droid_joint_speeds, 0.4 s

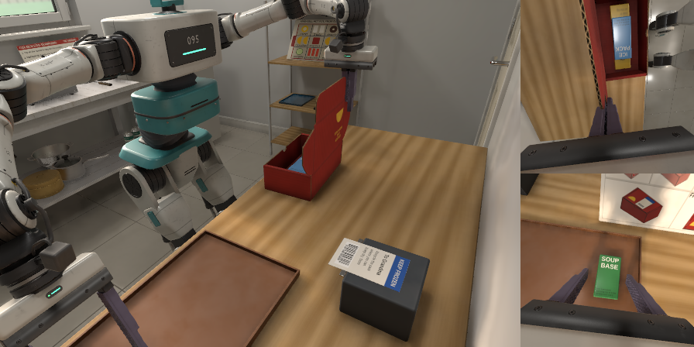R joints 93 71 -117 50 -58 46 -31, 543 -664 25, 47 -1 -88, -1 -100 0, 89. L joints 109 13 -111 58 -71 92 -47, 579 149 173, -1 14 -99, -100 -4 0, 2. Torso joints 322. Base. Camera 867 -748 480, -49 72 -50, 84 54 -5

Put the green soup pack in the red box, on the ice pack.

[0.00, 0.00, 0.00, 0.00, 0.00, 0.00, 0.00, 0.62, 0.00, 0.00, 0.00, 0.00, 0.00, 0.00, 0.00, 1.00, 0.000, 0.000, 0.000, 0.000]
